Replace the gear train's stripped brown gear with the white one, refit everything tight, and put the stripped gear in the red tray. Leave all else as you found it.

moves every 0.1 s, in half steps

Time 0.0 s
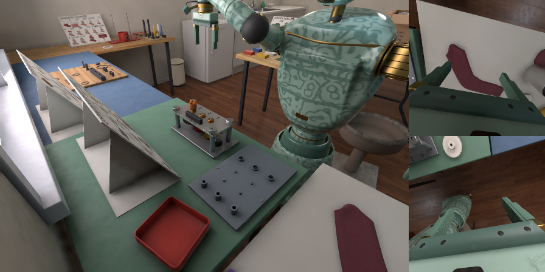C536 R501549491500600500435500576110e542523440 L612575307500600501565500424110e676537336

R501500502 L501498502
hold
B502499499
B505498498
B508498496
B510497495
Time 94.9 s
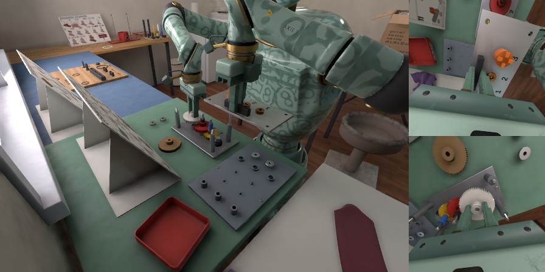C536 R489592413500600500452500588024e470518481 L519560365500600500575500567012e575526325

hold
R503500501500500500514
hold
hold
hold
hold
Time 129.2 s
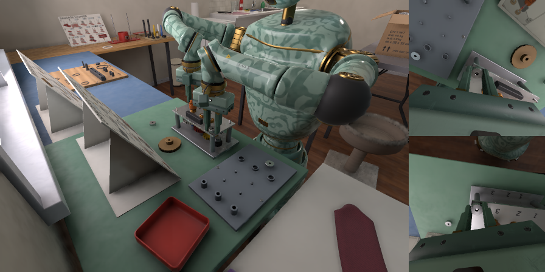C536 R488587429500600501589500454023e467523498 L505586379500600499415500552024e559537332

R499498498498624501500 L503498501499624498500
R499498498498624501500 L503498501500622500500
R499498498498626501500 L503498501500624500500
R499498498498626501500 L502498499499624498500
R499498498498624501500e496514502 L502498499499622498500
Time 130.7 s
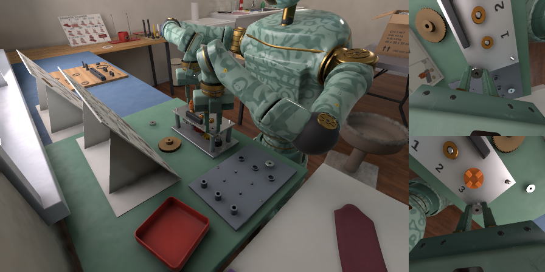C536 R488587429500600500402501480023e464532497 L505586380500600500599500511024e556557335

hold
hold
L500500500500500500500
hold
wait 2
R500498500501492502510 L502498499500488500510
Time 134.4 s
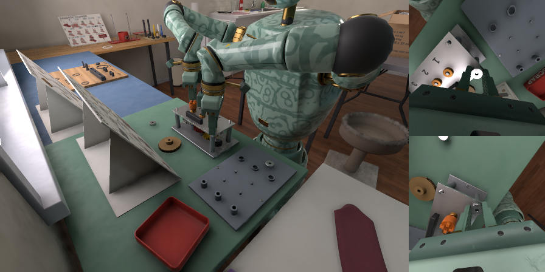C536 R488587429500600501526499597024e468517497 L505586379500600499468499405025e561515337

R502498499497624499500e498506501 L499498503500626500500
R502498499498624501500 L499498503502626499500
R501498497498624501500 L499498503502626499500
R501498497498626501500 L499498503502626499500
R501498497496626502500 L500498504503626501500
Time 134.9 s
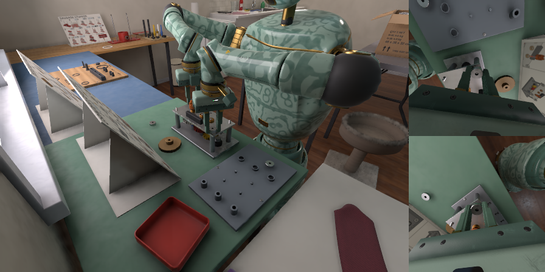C536 R488587429500600501595499530024e468519497 L505586379501600499403500476025e560527333

R501498497496626502500 L500498504503626501500
R501498497496626502500 L502498504500628500500
R499498498498624501500 L502498504500628500500
R499498498498624501500 L502498504500626500500
R499498498498624501500e496512502 L502498504502626499500
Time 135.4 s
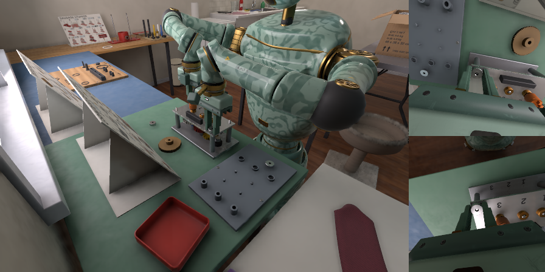C536 R488587429500600501560501420024e466523497 L505586379500600499445501584025e559539332

R499498498498626501500 L504498503502626499500
R499498498496624502500 L503498501500624500500
R499498498496626502500 L503498501500626500500
R499498498498626501500 L503498501500626500500
R500498500498624501500 L502498499500624500500e495534507
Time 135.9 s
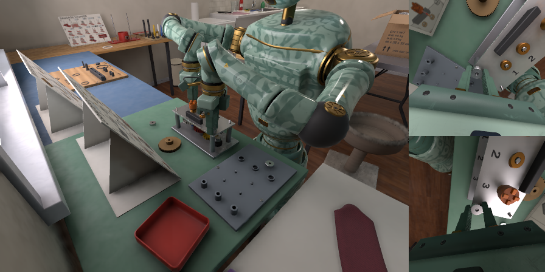C536 R488587429500600501454501411024e465528497 L505587379500600500552500585025e557550333

R500498500498626501500 L502498499500626500500e497518504
R500498500498624501500e497516499 L502498499500624500500
R500498500498616501500 L502498499500616500500
R500498500498574501500 L501498497498574501500
R500498500498530501500 L501498497498528501500
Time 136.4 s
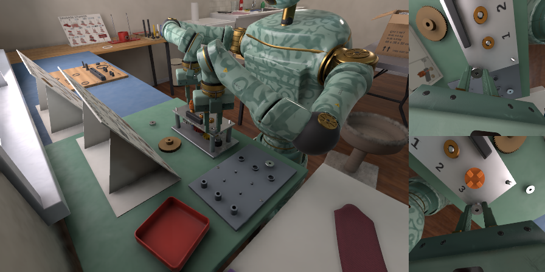C536 R488587429500600501402500478024e464532497 L505587379500600500599500515025e556557335

hold
hold
L502500499500500500500
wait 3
L500500500500500500500
hold
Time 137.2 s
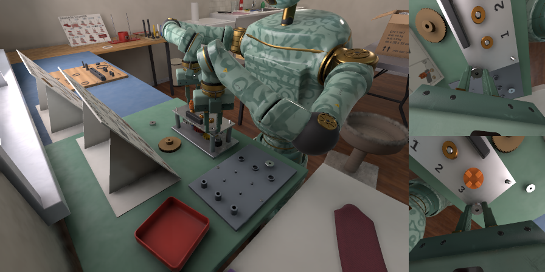C536 R488587429500600500402500481024e464533497 L505587379500600500599500511025e556557335

hold
hold
R500498500500492500510 L502500499500490500510
R500498500500450500508 L502498499500446500508
R500498500501404502500 L502498499500402500500
R503498501501382502500 L500498500500380500500
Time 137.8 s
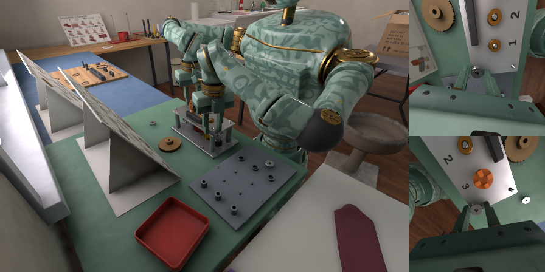C536 R488587429500600500414500449032e465531498 L505587379500600500589500545033e557553334

R503498501501376502500 L500498500500376500500e506458490
R501500502502376499500 L500498500501376502500
R500500500502376499500 L501498502501378502500
R502498499500376500500 L501498502500376500500
R502498499501376502500 L503498501500376500500
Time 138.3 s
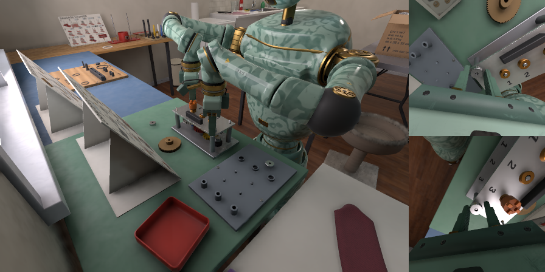C536 R488587429500600500509500400032e465526498 L505587379500600500498500600033e558541332

R501498502501376502500 L503498501501378502500
R501498502500376500500 L503498501501378502500
R501498502500376500500e506478504 L501498502500376500500
R500498500500376500500 L501498502500376500500
R502498499500378500500 L500498500500378500500
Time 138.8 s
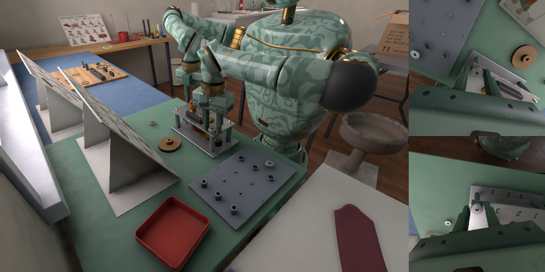C536 R488587429500600500594500465032e467521498 L505587379500600499409500541033e560529333

R502500499501378502500 L502498499501378502500
R501500502501376502500 L503498501501376502500
R501498502500374500500 L503498501500376500500
R501498502502376499500 L501498502500376500500
R501500502503378501500 L501498502500378500500
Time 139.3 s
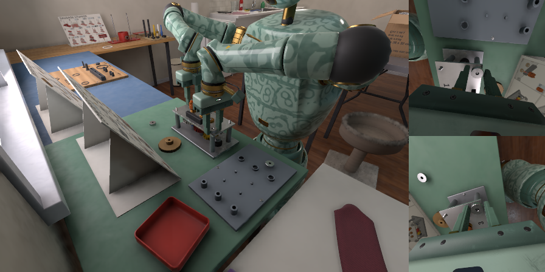C536 R488587429500600500573500568032e468518497 L505587379500600499423500436033e561517336

R502498499501376502500 L503500501500376500500
R502498499500376500500 L503498501501378502500
R501498502502376499500 L501498502501378502500
R501498502502378499500 L500498500500378500500
R500498500500376500500 L500498500500376500500e501472520
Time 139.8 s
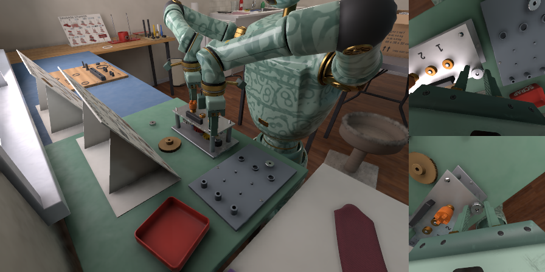C536 R488587429500600501481499598032e469516497 L505587379500600500512500401033e562506343

R500500500500392500480 L500498500500392500480e504492503
R502500499501474502500 L503500501500474500500
R502500499500562500500e501498497 L501500502500562500500
R502500499500610500500 L501500502500610500500
R502500499500620500500 L501500502502622499500
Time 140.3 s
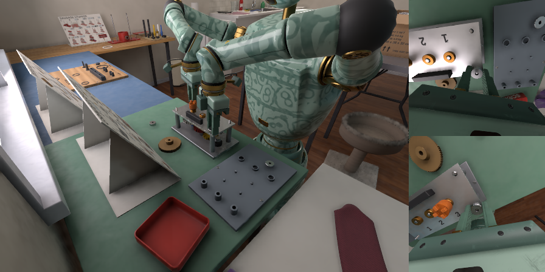C536 R488587429500600500458500591024e469515497 L505586379500600499537499407025e562510340

R502500499498620501500 L501500502502624499500
R502500499498620501500 L499500503502620499500
R502500499497620499500 L499500503500620500500
R502500499497620499500 L499500503500622500500
R501500497498620501500 L500500504502622499500
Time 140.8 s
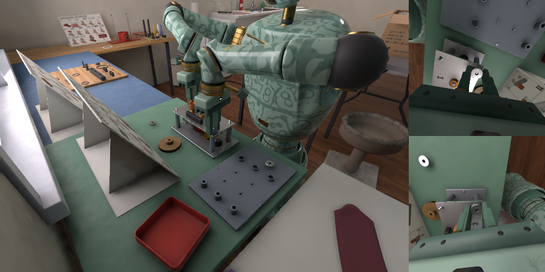C536 R488587429500600501568499573024e468518497 L505587379500600499428500431025e561522334

R501500497498620501500e496510502 L500498504502620499500
R501500497496620502500 L500498504502622499500
R501500497496620502500 L500498504503622501500
R501500497496622502500 L500498504502622499500
R501498497496620502500 L502498504502620499500
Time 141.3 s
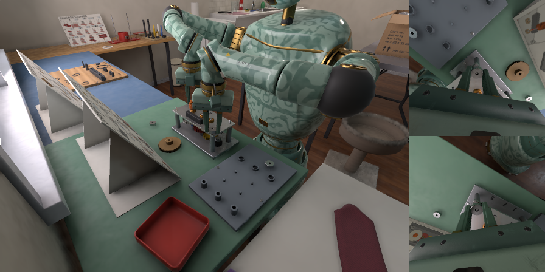C536 R488587429500600501597500475024e467521497 L505587379500600499405500531025e559533332

R499498498496620502500e498508501 L502498504502622499500
R499498498498620501500 L502498504502622499500
R499498498498620501500 L502498504500620500500
R499498498498620501500 L502498504500620500500
R499498498498620501500 L501498502500622500500
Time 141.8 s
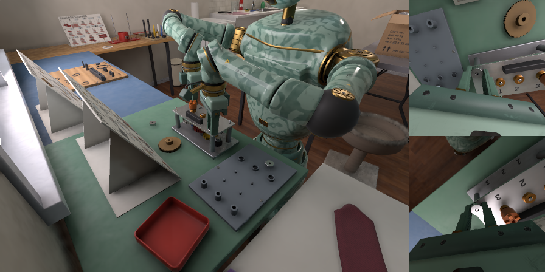C536 R489587429500600501525501403024e466525498 L505587379500600500481500598025e558545332

R499498498498620501500 L503498501500622500500
R499500498498620501500 L503498501500620500500
R500500500498620501500 L500498500500620500500
R500500500498620501500 L500500500500618500500e496518504
R500500500498614501500 L500500500500612500500
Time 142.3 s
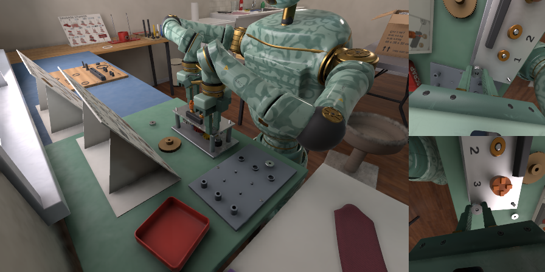C536 R488587429500600501427500431023e465530497 L505587379500600500577500563023e557553334

R499500498498574501500e499506498 L500500500498574501500
R499500498500532500500 L500500500498532501500
hold
R500500500
R500500500498504501516 L500500500500504500515
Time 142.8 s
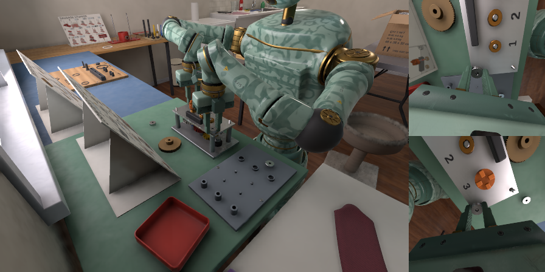C536 R488587429500600501409500458023e465531497 L505587379500600500593500536024e556555334

hold
hold
hold
R500494500 L503494501
R500482500 L503482501
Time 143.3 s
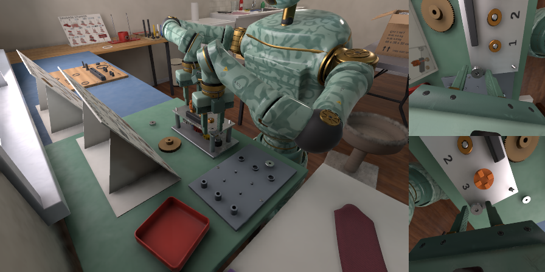C536 R488587429500600500409500459039e465531497 L505587379500600500594500535039e556555334

R500466500500496500500 L503466501500496500500
R489456501500480500500 L512458496500476500500
R472458498500458500500 L522460491500450500500
R452476497502426499500 L533476486500422500500
R437496494503400501500 L540496482500400500500
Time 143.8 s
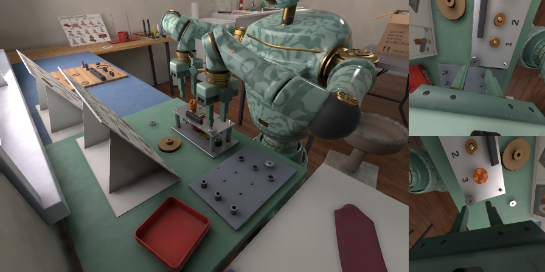C536 R483578428500600500425500434039e466525499 L509578378500600500577500564039e560543331

R426508494501388502500 L546508480500390500500
R426512494501386502500 L547510479503388501500
R427516496501386502500 L552510479503388501500
R427524496501386502500 L555514475500388500500
R428532498501388502500 L561518474500390500500
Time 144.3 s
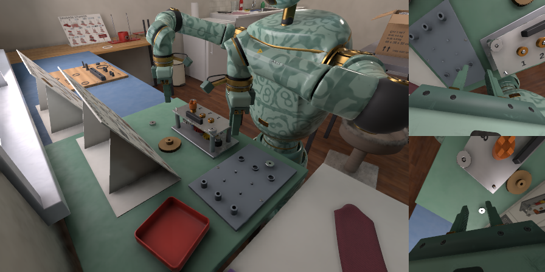C536 R463582427500600500517500402039e466524499 L522581372499600500487500599039e575534323

R428540500501386502500 L566522472500388500500
R431542501501390502500 L575526467502388499500
R436544502501396502500 L581530464502390499500
R452544502500404500500 L579532465500396500500
R470538499500418500500 L570530470500404500500
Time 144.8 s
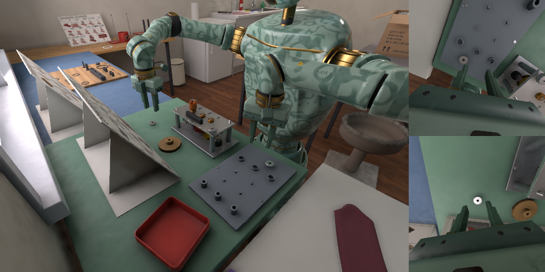C536 R447592427500600501587500450039e465528496 L539588365499600500414499551039e597532318

R487528500499440503500 L552528479501412497500
R496518500499462503500 L534528488501420497500
R499508503500482500500 L515522495500440500500
R500502500500494500500 L505516497500460500500
R500500500 L502508499500480500500
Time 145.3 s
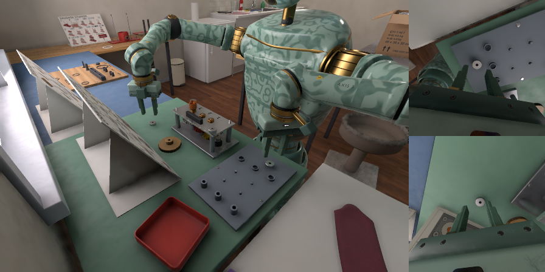C536 R444598427500600501599500488039e465530495 L549595361500600500401500484039e606535317

hold
L501498502
hold
hold
R505510497500498500500 L501512502
R508524494 L499524503500504500500
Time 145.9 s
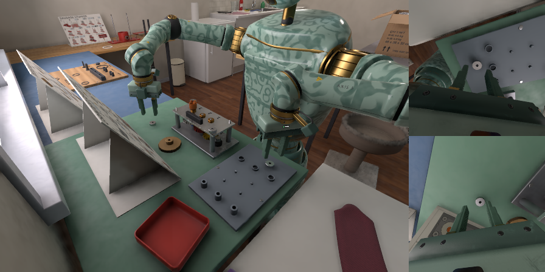C536 R444598426500600500599500488039e465530495 L549596361500600500402500479039e606535317

R509532491500496500500 L500532504
R507532492 L499532503500504500500
R505530497 L501530502
R504528498 L501528502
R502522499 L501522502
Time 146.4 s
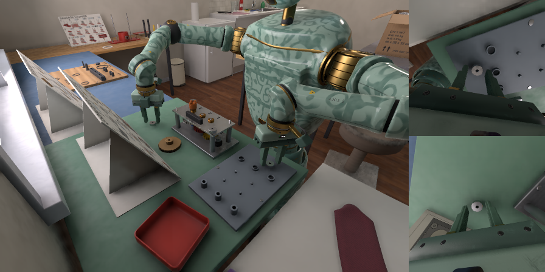C536 R446607425500600500600500490039e464534493 L549605361500600500402500482039e604539316

R500514500500500500481 L501514502500500500481
R501506502 L500506500
hold
R501500502
R500498500500498500500 L500496500
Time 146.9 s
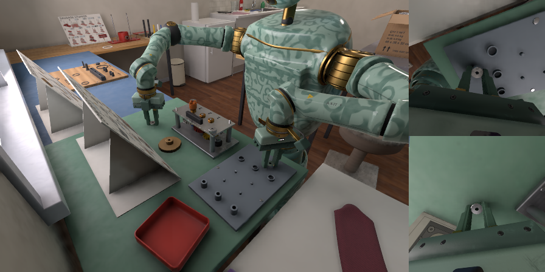C536 R446609425500600500600500490023e464536493 L549607361500600500402500482024e604540316

R500484500500496500495 L500482500500494500495
R500466500500486500500 L501464502498482501500
R503446501500448500500 L501446502498444501500
R505436502500410500500 L498438505500404500500
R513432498500392500500 L485438519502384499500
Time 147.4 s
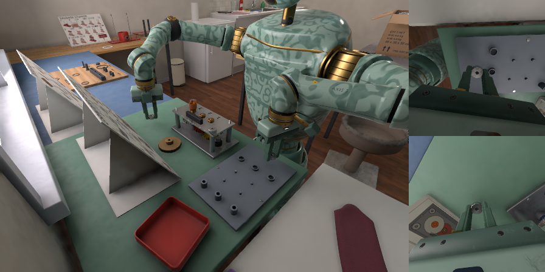C536 R446599425500600500597500526023e465530494 L548597361500600499416499446024e604534317

R521432494502388499500 L469440537502382499500
R532432488502384499500 L453440554500380500500
R540434487502384499500 L444442563501380502500
R548440485500384500500 L441448570501380502500
R556446483500384500500 L439456570501378502500
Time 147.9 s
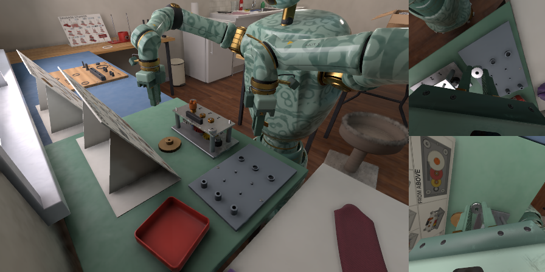C536 R455582422500600500526500596023e468518493 L536582375500600499509499400024e586513326

R564460480502388499500 L441468570501382502500
R567472478502394499500 L443476566501388502500
R562484481500410500500 L452484555501404502500
R553492485500432500500 L461490544502424504500
R537496488500454500500 L475496530502448504500e475490526
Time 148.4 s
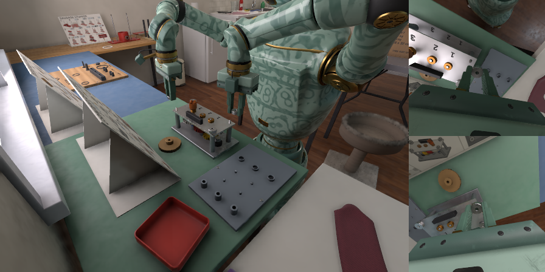C536 R469576418500600500448500586023e470513489 L523576389501600499581499442024e571496344

R522496491500472500500 L485498519501468502500e483502511
R512498496500486500500 L493500508500484500500
hold
hold
R500498500 L503498501
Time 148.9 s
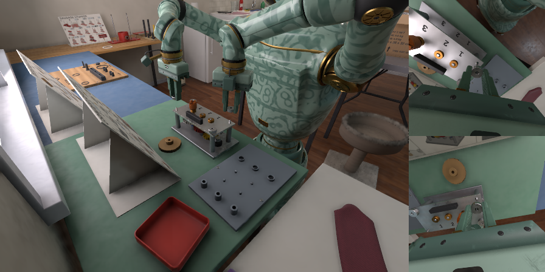C536 R474576416500600500433500574023e471512488 L520576392500600499592499461024e568496346

hold
hold
hold
R500510500500484500500 L500508500501472502500
R500522500500470500500 L500518500501446502500
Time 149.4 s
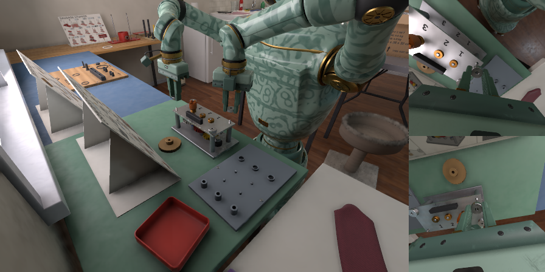C536 R473576416500600500430500572023e471513488 L520577392500600500595500467024e568495346

R500526500500472500500 L500524500500446500500
R500526500500480500500 L502526499500458500500
R500522500 L502522499500476500500
R501516502 L502518499
R501514502e500500500 L500514500
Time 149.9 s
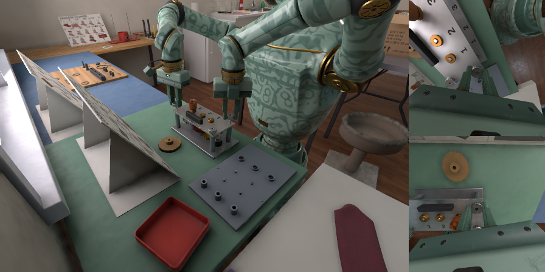C536 R473583416500600500420500560023e469516488 L520583392500600500600500498024e567494349

R501512502 L501512502
R502510499 L501512502
R500510500500508500500 L500512500501508502500
R500506500500548500500 L500506500501548502500
R500500500498592501500 L501500502500592500500
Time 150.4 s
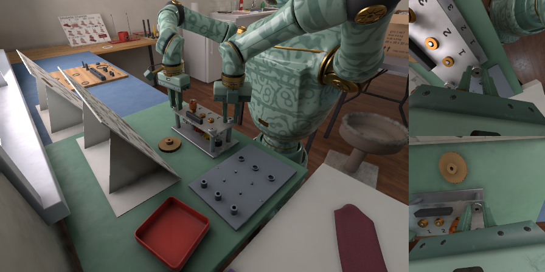C536 R473586416500600500429500570023e469517487 L520586392500600500599500485024e565497347

R500500500498616501500 L501500502500616500500
R500500500498620501500 L501500502500622500500
R500500500498622501500 L501498502500622500500
R498500501498622501500 L501498502500620500500
R498500501498622501500 L503498501500620500500
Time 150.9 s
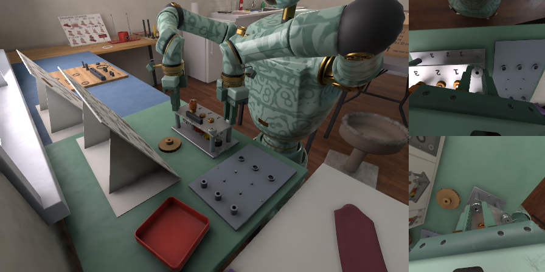C536 R473586416500600501527499596023e468519487 L519586392499600500534500406024e563510339

R498500501498622501500 L502498499499622498500
R498500501498620501500 L502498499499620498500
R498500501498620501500 L501498497499620498500
R498500501498622501500 L501498497500622500500
R499500503498622501500 L501498497498620501500e493556486
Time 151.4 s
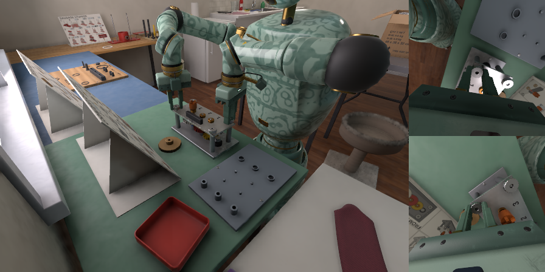C536 R473586416501600500598499520023e467522488 L520586393500600501432500427024e561523334

R501500502498622501500 L500498496498620501500
R501500502498620501500 L500498496498620501500
R500500500500620500500e498506501 L499498494498618501500
R500500500500620500500 L497498495498620501500
R501500502500622500500 L497498495498620501500
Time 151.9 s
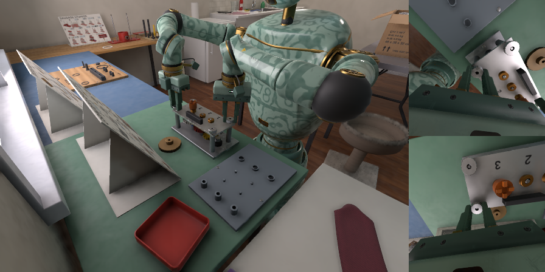C536 R473586416500600500563500422023e467524488 L520586393501600501404501527024e559536332

R501500502499622498500 L496498496499620503500
R500500500499620498500 L496498496499620503500e493554504
R500500500500620500500 L495498494499620503500
R500500500498620501500 L494498496499620503500
R500500500497620499500 L494498496500618504500
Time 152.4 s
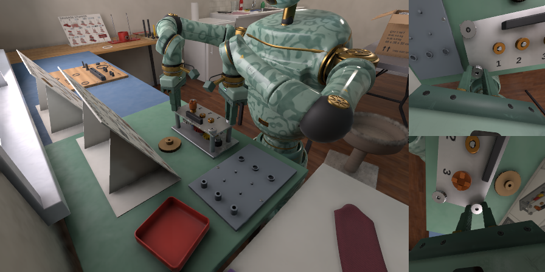C536 R473586416500600501460500408023e466528488 L521586393502600500479500598024e557548333

R500500500497622499500 L494498496500620504500e497522504
R500500500497622499500 L494498496499620503500e500508500
R500500500498620501500 L495498498499622503500e500500500
R500500500498612501500 L495498498499612503500e500502500
R500500500497572499500 L495498498499572503500
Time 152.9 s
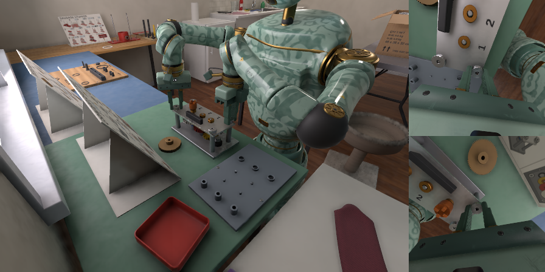C536 R473586416500600501402500482023e465533488 L520586392501600500570499572024e557551334

hold
R500500500500504500500 L496498500499504503500
hold
hold
L500500500500500500500
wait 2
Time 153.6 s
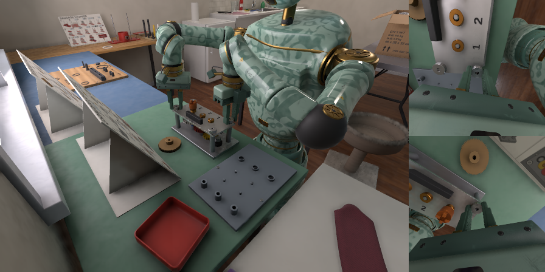C536 R473586416500600500400500504023e465534488 L520586392501600500584499555024e557552334

hold
L500500500500500500500
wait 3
R498500501500492500510 L500498500501492502510
R500500500500450500500 L498498501499450503500
R500500500500404500500 L497498499498406501500
R503498501501382502500 L500498500500386500500
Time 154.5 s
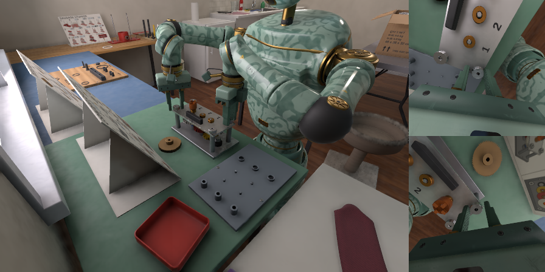C536 R473586416500600500409500460033e465532488 L520586392500600499552500585034e557547333

R503498501501378502500 L501498502503382501500e508456494
R503498501501376502500 L503498501501382502500
R500498500500376500500 L502500499500382500500
R501498502502376499500 L503498501500382500500
R501498502501376502500 L501498502503380501500
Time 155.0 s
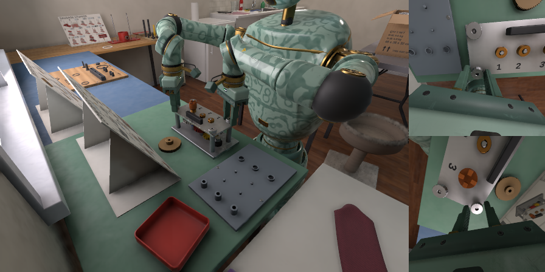C536 R473586416500600500497500400033e466528488 L520586392500600500449500586034e559535332

R500498500501378502500 L501498502501382502500e508458503
R500498500500378500500 L503498501500382500500
R500498500500378500500 L503498501500382500500
R503500501500378500500 L500500500500382500500
R503498501501376502500 L500500500500382500500
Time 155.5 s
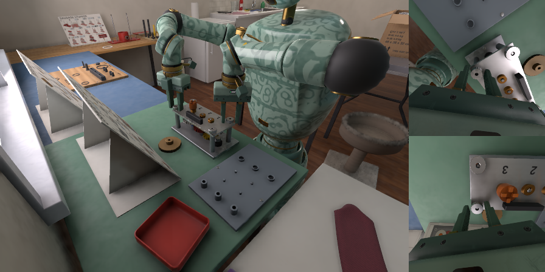C536 R473586416500600500588500453033e467524488 L520586392500600499400500495034e561522334

R501498502501376502500 L501498502501382502500
R500498500501376502500 L503498501501382502500
R502500499500376500500 L503498501502382499500
R502500499502376499500 L502498499502382499500
R501498502503376501500 L500498500500380500500
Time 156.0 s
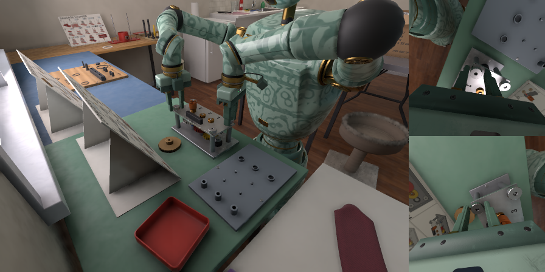C536 R473586416500600501581500559033e468521488 L520586392500600500457500410034e563510338

R501498502500376500500 L503498501500380500500
R501498502500376500500 L503498501500382500500
R501500502500376500500 L501500502500382500500
R502498499501378502500 L501500502500390500500e504470522
R500498500501376502500 L500498500498428501500
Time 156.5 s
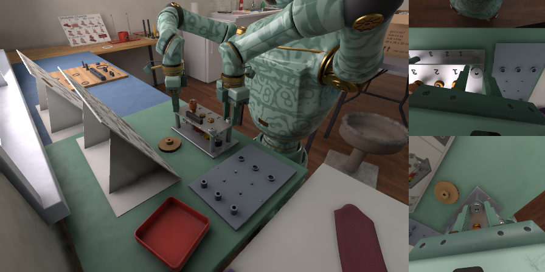C536 R473586416500600500482500598033e468518488 L520586392500600500555500416034e565498346

R500498500503392501487 L502498499500480500487
R501500502502476499500 L503498501501546502500
R502498499499566498500 L501500502500596500500
R501498502500616500500 L504500498500622500500
R501498502500624500500 L502498499500626500500
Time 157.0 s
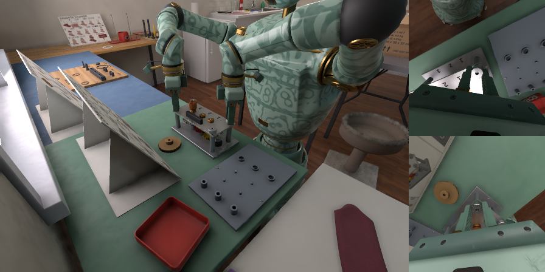C536 R473586416500600501505499600024e469518487 L520586392500600500496500400024e564505342

R501498502498624501493 L504498498500626500495
R501498502498626501504 L501498497500626500500
R500500500498626501500 L501498497498626501500
R502500499498624501500 L501498497498626501500
R500500500498624501500e499502503 L501498497498626501500
